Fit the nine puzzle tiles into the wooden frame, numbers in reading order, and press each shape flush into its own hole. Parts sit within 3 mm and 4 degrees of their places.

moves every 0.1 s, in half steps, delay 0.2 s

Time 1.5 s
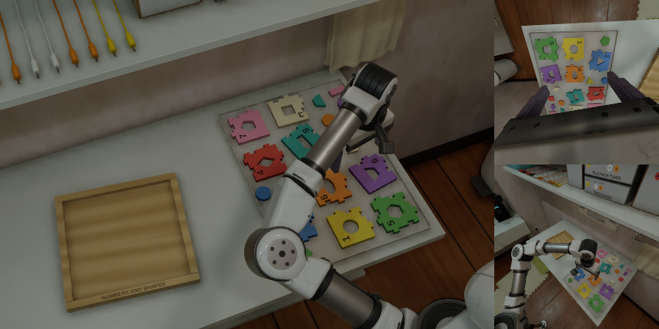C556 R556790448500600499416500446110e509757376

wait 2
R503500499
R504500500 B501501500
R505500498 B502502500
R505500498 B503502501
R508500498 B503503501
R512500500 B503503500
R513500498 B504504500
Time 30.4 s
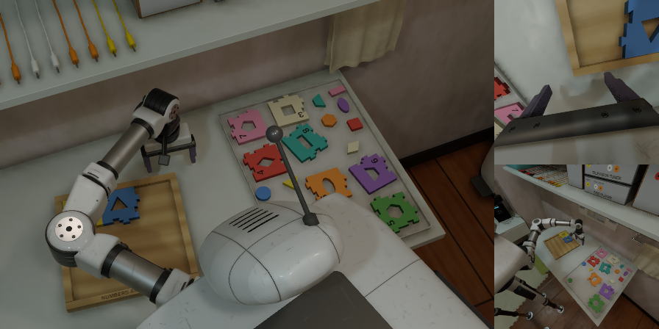C556 R454845482501600500403501474100e414786401

R607500570501498498500
R607500570
R607500570502498501500
R607500570
R606502571502498501500
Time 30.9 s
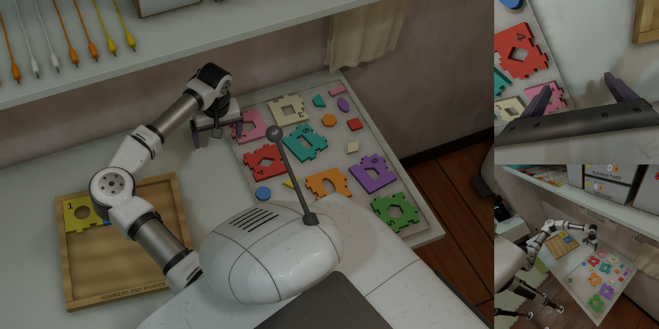C556 R483845501501600499404501472100e433786426

R605504570
R602506566501496498500
R596508562
R583512556
R568514546502500501500
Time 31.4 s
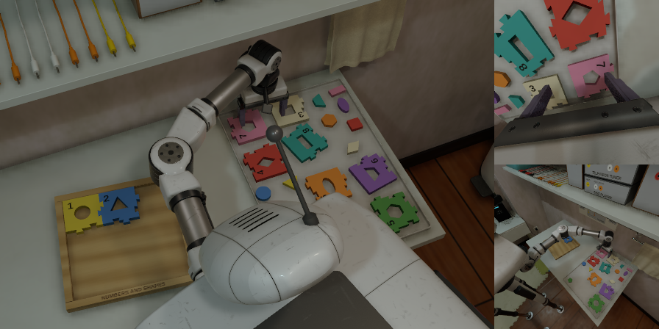C556 R511846519500600499405500469100e461787444

R548516533502498501500
R528518523
R511514512
hold
hold
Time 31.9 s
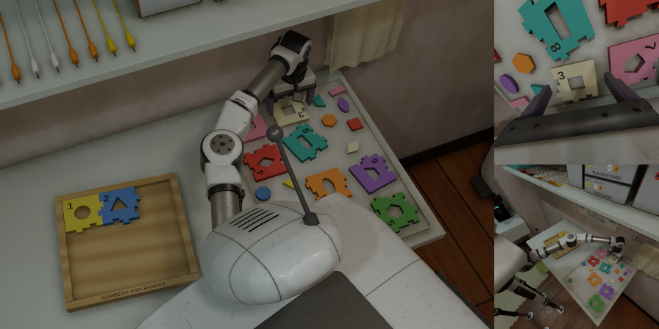C556 R527850530500600499405500468100e485790450

hold
R499514502
R498528503503500499500
R498532503
R499526502
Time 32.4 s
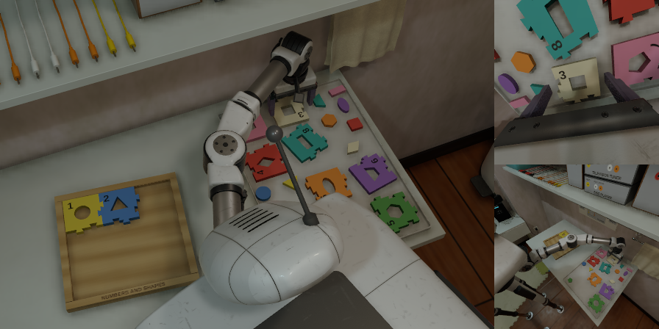C556 R528851530500600500405500468100e486791450

R500518500
R500512500
hold
hold
hold
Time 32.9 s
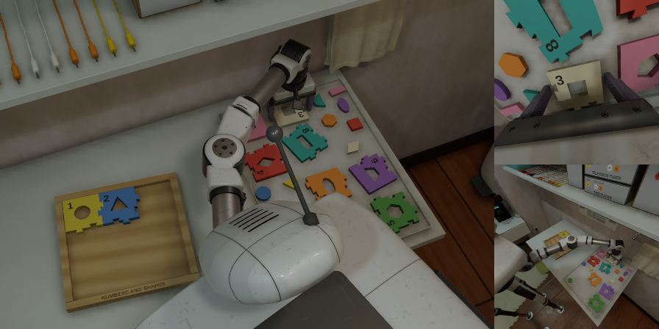C556 R528857531500600501405501468100e485794450

R500500500500500500497
R500500500500500500496
hold
R500500500500500500497
hold
R500500500500500500497
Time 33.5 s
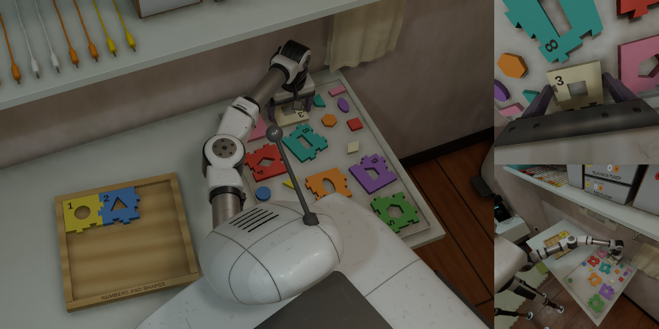C556 R528858531500600501405501468093e485794450

hold
R500500500500500500497
hold
hold
hold
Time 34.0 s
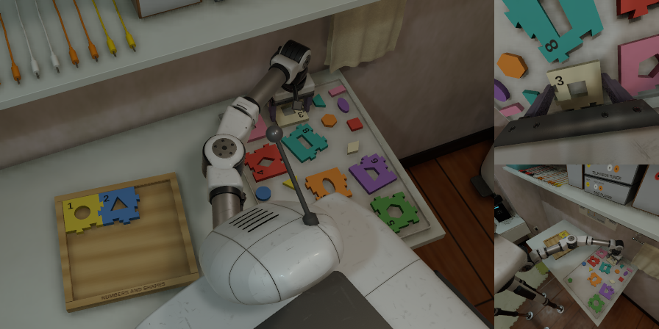C556 R528858531500600501405501468088e485794450

R500482500
R497462498500498500500
R483452486500482500500
R465458473500464500500
R448468462500448500500
R438478453498438499500
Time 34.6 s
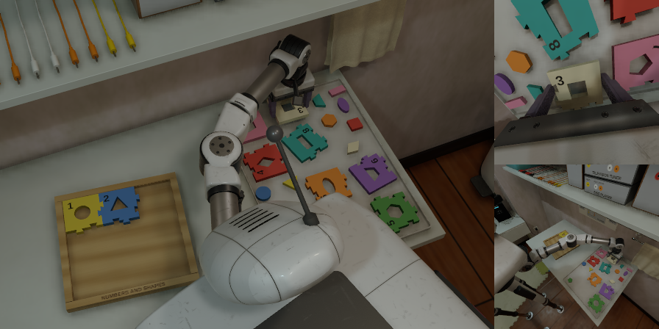C556 R526851530500600501407500463087e482791450

R431486448498432499500
R429492447498428499500
R428496446499428497500
R428496446499428497500
R429498444498428499500
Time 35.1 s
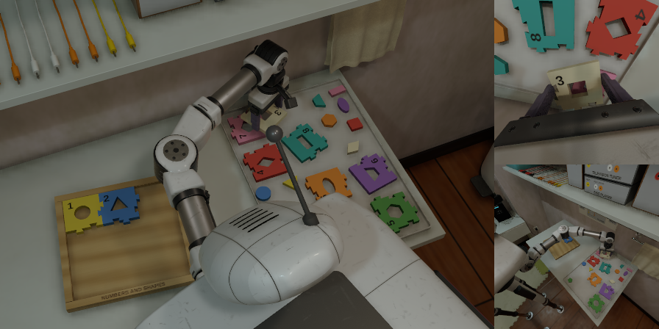C556 R510845517500600501442501419087e458785443

R429500444498428499500
R428500446498426499500
R428500446498426499500e436496444
R428500446498428499500
R428502446500428500500
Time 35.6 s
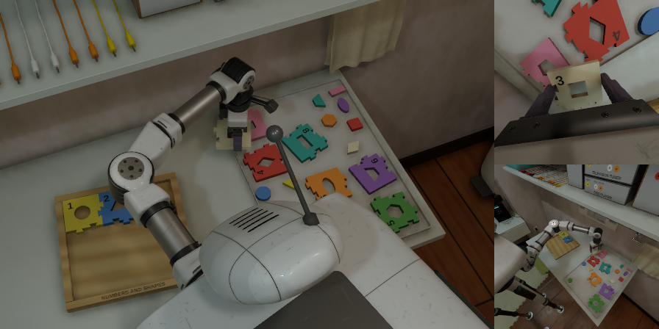C556 R491845503500600501506501400087e437782429

R428500446500428500500
R429502444498428499500
R428504446499428497500
R429504447501428498500
R429504447500428500500
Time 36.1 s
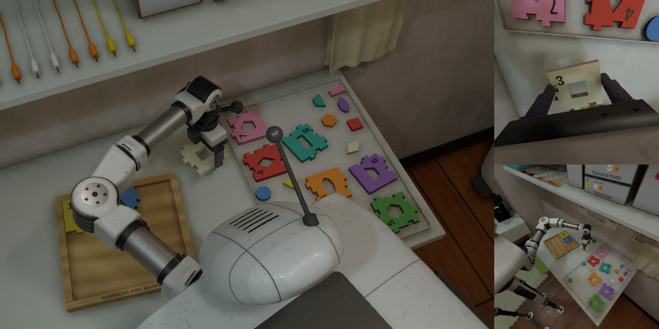C556 R471845488500600501567501426087e422780412

R430506445498428499500
R431508448498430499500
R434508450500434500500
R443510456500444500500
R452514464500454500500
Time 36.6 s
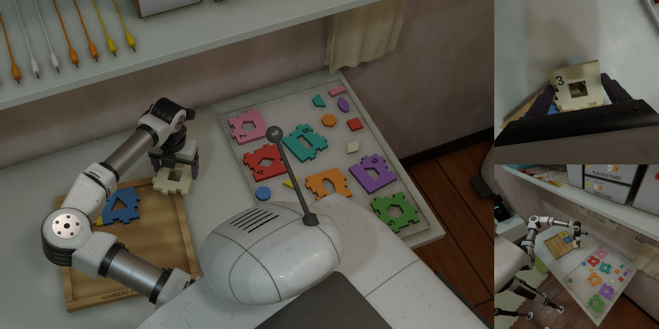C556 R453846474500600501599500483087e412778393

R466516475500466500500
R478516483500476500500
R489512491498488499500
R495506497
R500500500500500500500
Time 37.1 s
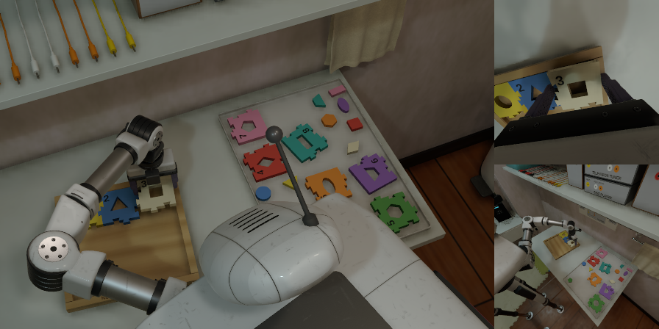C556 R441850465500600501597500523087e409777382

hold
hold
R496504500497500501500
R492508497494502501500
R495510497494502501500
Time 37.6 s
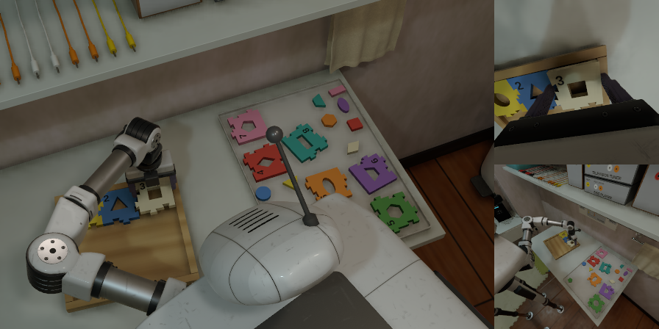C556 R441850465500600501597500524087e408778381

R498508499497500501500
R500506500
R500506500
R500506500
hold
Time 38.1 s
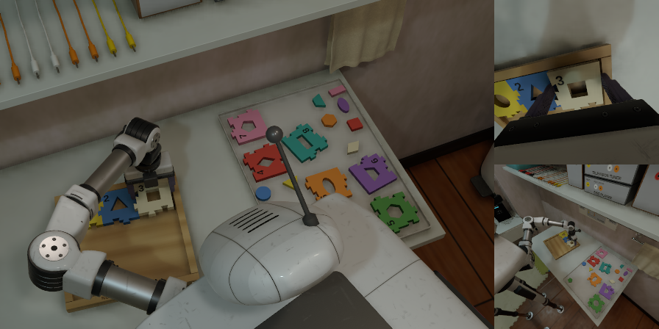C556 R440852464500600498597501524087e409778383

R500504500
R500502500
hold
hold
R502500501
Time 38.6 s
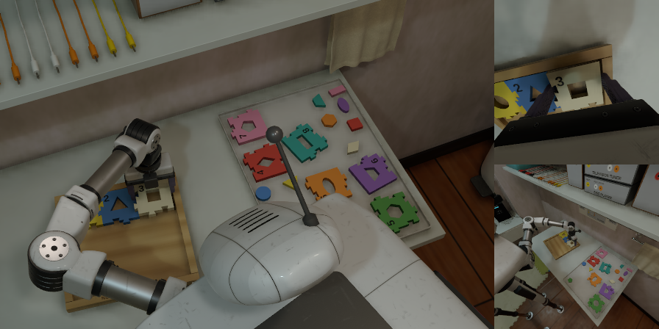C556 R440853464499600498597501524087e409778383

R503500499
R503500499
hold
hold
R500500500500500500509
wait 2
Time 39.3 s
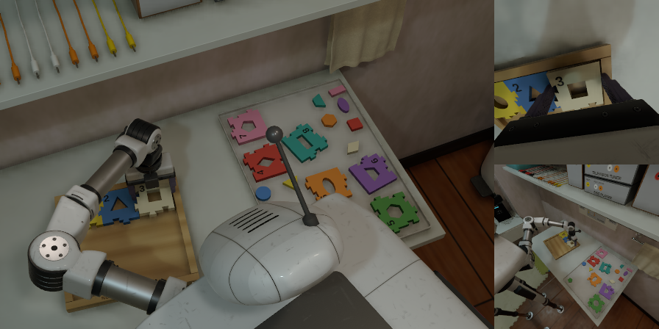C556 R440853464500600498597501524087e409778383

hold
hold
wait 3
R508486503
R522472507500498500500
R545468515e508490524
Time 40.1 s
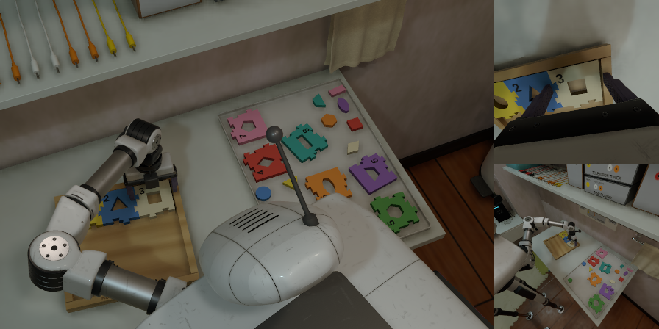C556 R440853464500600498597501524096e409778383

R567476522501496498500
R590484530501496498500
R606490535502496501500
R617494540502494501500
R621498541503494499500
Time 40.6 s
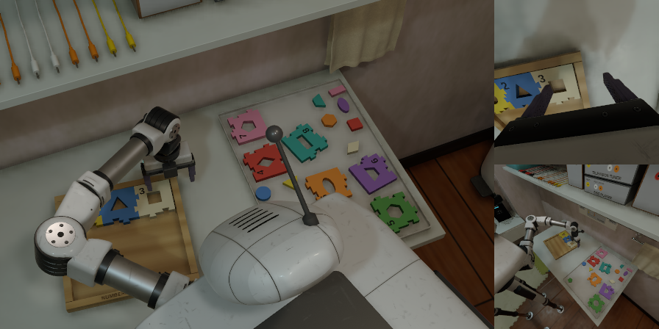C556 R454847469500600498596500526096e412776391

R621500541501494498500
R621502541501494498500
R617504540503494499500
R610506536503496499500
R595510530501496498500
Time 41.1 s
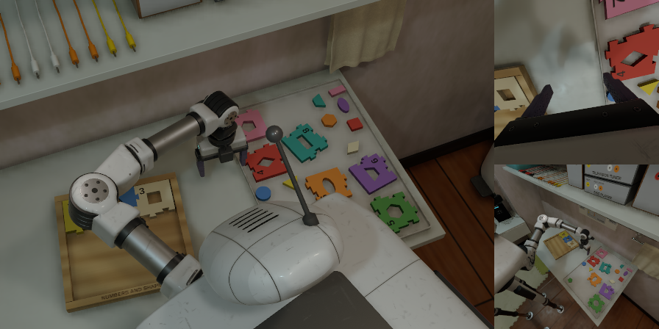C556 R489846481500600499595501532096e429775419

R578514527501496498500
R554520520
R533522512
R514516504
hold
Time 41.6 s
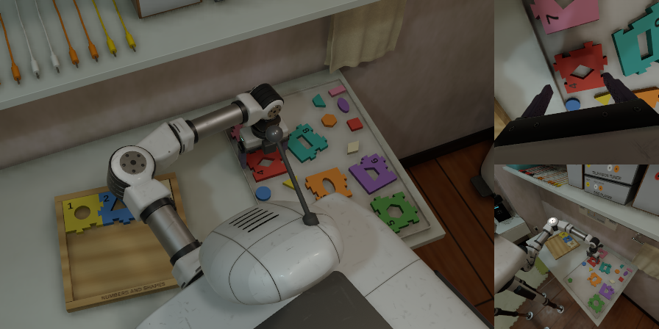C556 R509850487500600500594500535096e440777431

R500500500
hold
hold
R500508500
R501516498502498501500
R501522498
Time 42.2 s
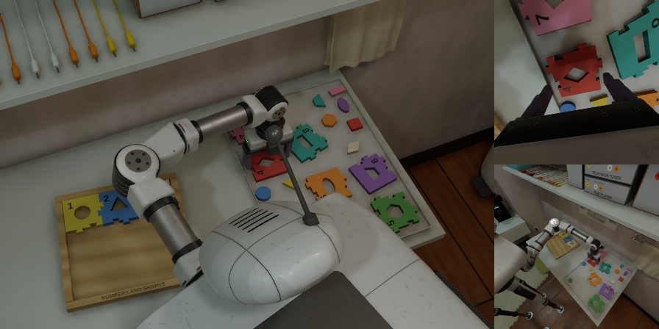C556 R511852488500600500594500535096e442778432

R501522498500500500500
R500518500
R500512500
hold
hold
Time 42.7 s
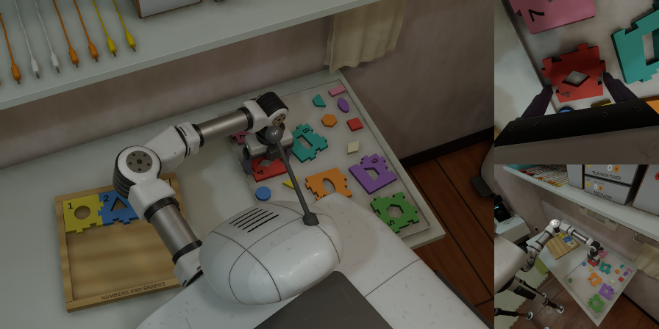C556 R511857488500600500593500536096e442780433

hold
R500500500500500500497
R500500500500500500496
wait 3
R500500500500500500497
hold
R500500500500500500497
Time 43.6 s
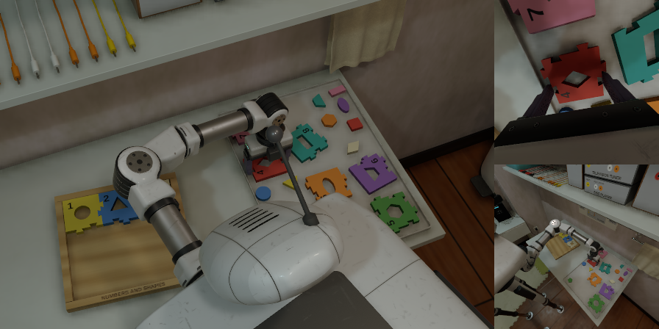C556 R511857487500600500593500536089e442780433

hold
hold
hold
hold
R500482500
R497464498500502500500
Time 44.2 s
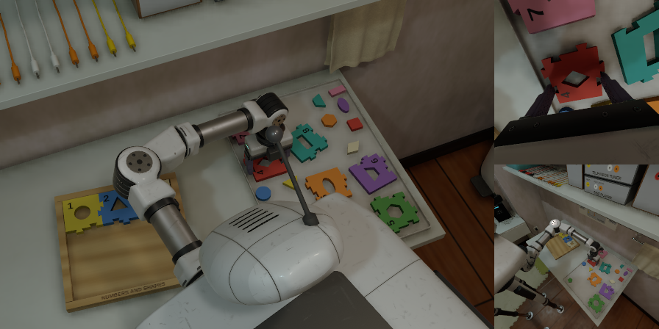C556 R511857487500600500593500536087e442780433

R475456486500510500500
R451460473500522500500
R423468460499534502500e436488440
R404478450499542502500
R392488442499546502500
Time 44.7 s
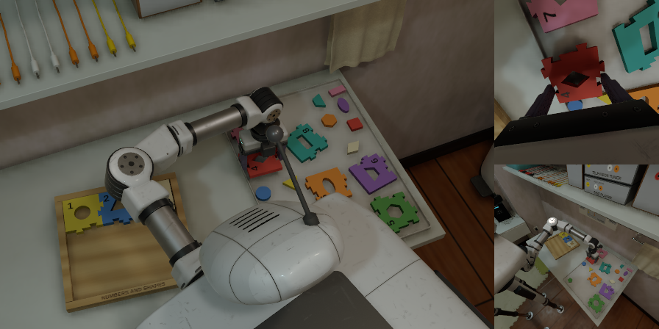C556 R506849485500600501596500528087e437776428

R389492440497548501500
R387494439497548501500
R386496441497548501500
R386500441499550502500
R387500439499550502500
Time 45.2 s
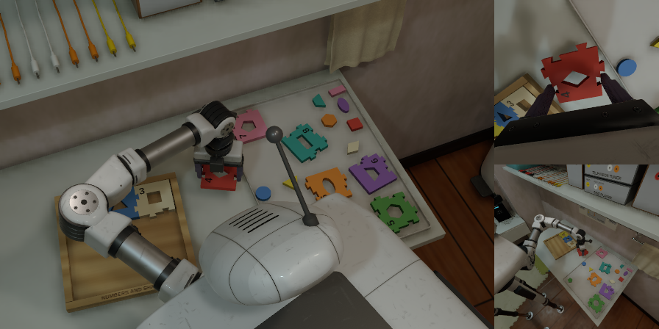C556 R478845470500600501599500486087e418775404

R387500439499548502500
R387500439497548501500
R386502441497550501500
R386502441499550502500
R387502439499550502500
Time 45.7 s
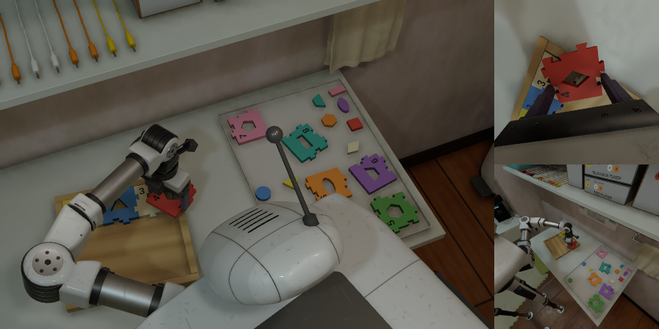C556 R448845454500600501583500444087e407778374

R389504440497550501500
R392508442497548501500
R397510445500544500500
R412510452500538500500e506522442
R428512460499532502500
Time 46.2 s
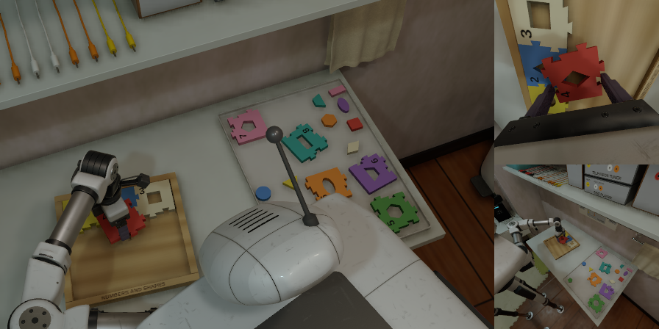C556 R416846436500600500546500411087e407783345

R451518473499522502500
R466518483499514502500
R484512492499508502500
hold
R500500500
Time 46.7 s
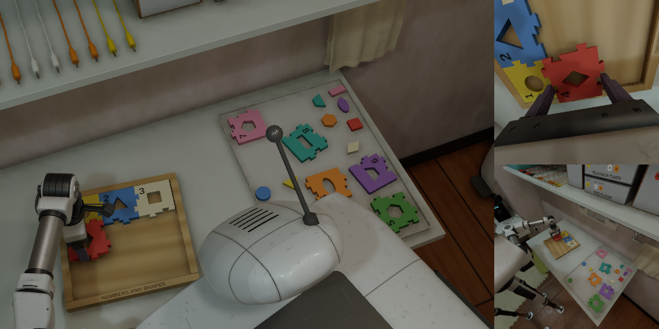C556 R401850429500600500526500403087e407786339

hold
hold
R501502503500500496500
R501506506502500494500
R501508506
R502508501
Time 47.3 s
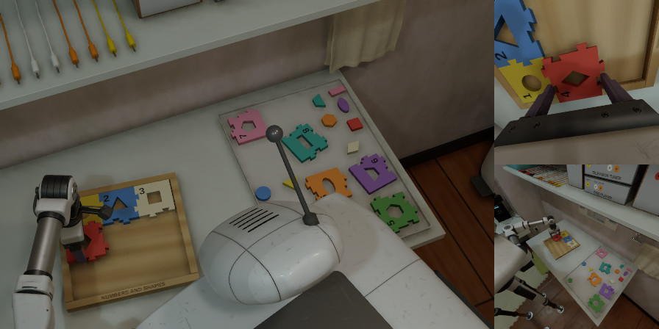C556 R400851429501600500524500403087e407787339

R502506501
R500506500
R500506500
R500506500
R500504500
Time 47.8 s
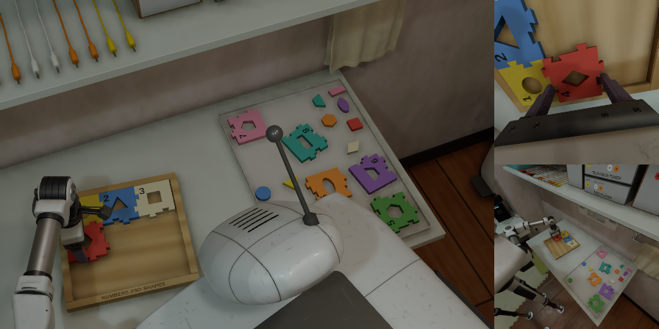C556 R401852429502600501524500403087e407788339

hold
hold
R500500500500500500509
hold
hold
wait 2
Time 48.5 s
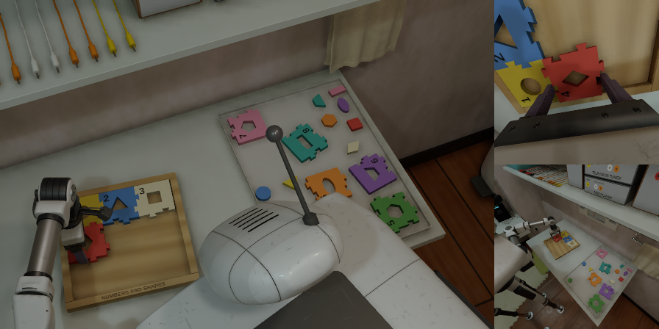C556 R401853429502600501524500403087e407788339

hold
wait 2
R509488501500500500504
R522476502
R544474505
R567480507500498500500
